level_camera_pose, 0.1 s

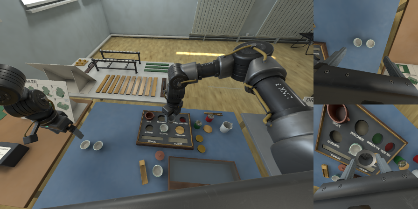R 84 554 375, 1 100 0, 77 0 64, 58. L -396 470 230, 0 100 0, -98 0 20, 110. Base. Camera 693, 0 76 65, 100 0 0
R521638344501600500577500564058 L401617307500600500402500520110 B500500500

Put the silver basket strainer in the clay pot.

R508638351500600500577499564054
